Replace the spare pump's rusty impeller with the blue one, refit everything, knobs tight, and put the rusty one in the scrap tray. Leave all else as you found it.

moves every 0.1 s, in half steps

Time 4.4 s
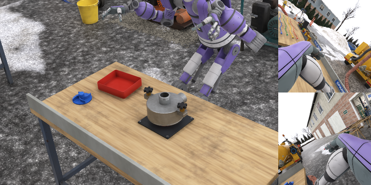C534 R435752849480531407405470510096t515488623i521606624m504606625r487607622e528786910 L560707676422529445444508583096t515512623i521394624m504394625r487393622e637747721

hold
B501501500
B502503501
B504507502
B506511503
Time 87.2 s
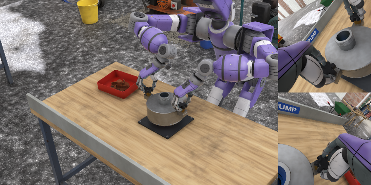C534 R491768651500600500400500503029t508526623i523567625m504573626r487563621e483706716 L530767611500600500599500517029t525474624i519431625m503430625r488437621e628715597

R501500504502530500500t515530489i497481494r500498500 Lt486469488i502523493
R499500506502514498500t517531488i496479493m501490497r500497500
Lt484469488i501522493m501510497
Rt519531489i495478493
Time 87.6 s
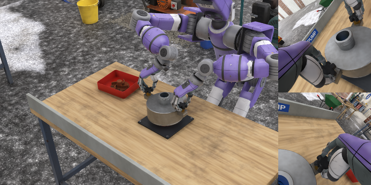C534 R492768651499600500401499515024t507528623i525568625m504567625r487561621e486703713 L530767611500600500599500516029t524474624i520431626m503430625r488437621e628715597

R499500506500502498500t514524493i496483495m500492498 L498500508500504500500t490475492i501517496m501508498r500501500
R497500506500488498500t505508499i498494499m500497500 L499500506500490500500t496492498i501506499m501503499r500501500
R497500506502476498500t499500500i500500499m500501500r500501500 L501500506500478500500t501501500i501500500m501500500r500499500
R497500504502482498500t499499500i500501500r500502500 L499500506500482498500t501501500i501499500m500499500r500498500
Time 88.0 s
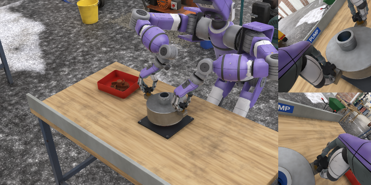C534 R492767651499600500400499508026t509527624i525568626m503566626r487560621e485703716 L530767611499600500598501522030t522475624i519430626m503429625r488438621e627715597

Rt497499499i500502500m501503500r500503500 Lt502501500i501498500m500499500r500497500
R498500502500498498500t497499499i500502500m501504500r500504500 Lt503502500i500497500m500498500r500496500
R498498502t498494499i499505500m501508500r500508500 L499498504t502506500i500494500m500495500r500492500
R498480502t501488500i499512500m501515500r500516500 L499482504t498513500i501488499m501488499r500489500
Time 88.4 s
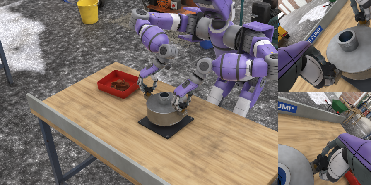C534 R492767651500600501400500503031t509523623i526571625m503568625r487565621e484703716 L531767612500600500596500527037t521479624i519427626m503426626r488432621e626714597

R496462501t504481500i496519499m501518500r500514501 L502462502500498500500t495518499i502483498m501486499r500484500
R491448506497492506500t505487501i496519498m501519499r500516500 L509448496495496505500t494512500i502486499m501492500r500487500e517474505
R487452514492484509500t504494501i496507500m500508500 L525446487490494508500t496504500i501496500m500498500r500490500
R474452528489476514500i499498501m500501501 L546444472485490513500i500502501
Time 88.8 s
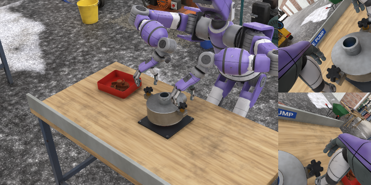C534 R490759653497600498400497498068t513507624i521591624m504589625r487584622e484699721 L532758611497600497596504529067t516494624i521410625m504414625r488416621e630710598

R461458541488470518500i500494501m500496501 L565448462483488515500t499498500i500504501r500498500
R454458548490468520500t501501500i500496500 L576448454480488519500
R452458550490466522500 L581448451478486520500
R452458550490466522500 L574452455480488519500
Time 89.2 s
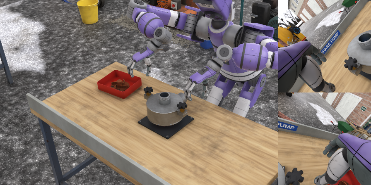C534 R481750661484598488404482477062t515508624i521585625m504585626r487586621e481698741 L546747601484597482591521535063t515492624i521414626m504414625r488414622e650713602

R452462550491468523500e496540615 L563458461483490515500
R452464546493472523500e500554606 L547468470488492512500
R457468541494474521500e508550595 L533478478492494509500
R467474532495480517500e512538576 L518488489
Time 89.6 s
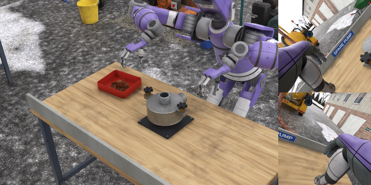C534 R471742671472594479416466459062t515508624i521585625m504585626r487586621e482707763 L556740594476593472586533538063t515492624i521414626m504414625r488414622e663717607

R477480524498486512500 L507496495498498502500
R488492512499492506500
hold
hold
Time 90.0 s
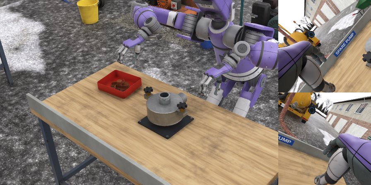C534 R468739674469592475421460453062t515508624i521585625m504585626r487586621e484711771 L557739594476593471586534538063t515492624i521414626m504414625r488414622e664718608

hold
hold
hold
hold
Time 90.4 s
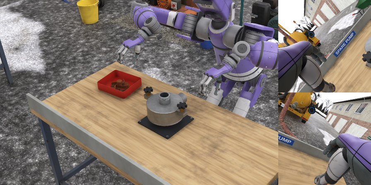C534 R468739674469592475421460454062t515508624i521585625m504585626r487586621e484711771 L557739594476593471586534539063t515492624i521414626m504414625r488414622e664718608

hold
hold
hold
hold
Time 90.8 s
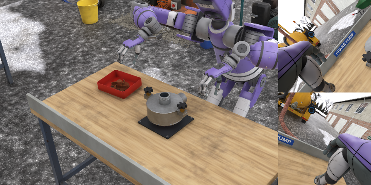C534 R468739674469592475421461454062t515508624i521585625m504585626r487586621e483711771 L557739594476593471586534539063t515492624i521414626m504414625r488414622e664718608

done
